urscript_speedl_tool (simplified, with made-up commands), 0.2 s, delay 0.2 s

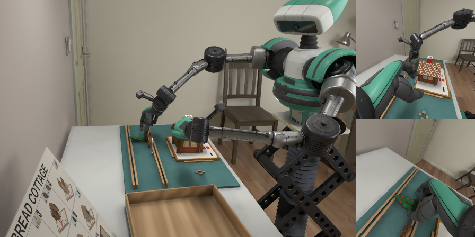R -129 511 1326, -24 97 -10, -34 1 94, 34, tips 15 13 124, 15 80 126, 6 43 74, -10 41 66, -21 39 60. L 72 419 1053, 29 72 63, 69 30 -66, 41, tips 15 -19 125, 24 -75 125, 7 -75 126, -10 -40 66, -21 -39 60. Base. Camera 1387, 1 32 95, 100 -5 0

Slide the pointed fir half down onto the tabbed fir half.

right: speedl(in_tool([0.000, -0.002, 0.061, -0.05, -0.01, -0.01]), a=5)
right: rq_move(166)
right: set_thumb([0.000, 0.000, 0.000])
right: set_index([0.000, 0.000, 0.000])
right: set_middle([0.000, 0.000, 0.000])
right: set_ring([0.000, 0.000, 0.000])
right: set_little([0.000, 0.000, 0.000])
left: speedl(in_tool([0.000, 0.000, 0.000, 0.00, 0.00, 0.00]), a=5)
left: rq_move(146)
left: set_thumb([0.000, 0.000, 0.000])
left: set_index([0.000, 0.000, 0.000])
left: set_middle([0.000, 0.000, 0.000])
left: set_ring([0.000, 0.000, 0.000])
left: set_little([0.000, 0.000, 0.000])
set_base([0.000, 0.000, 0.00])
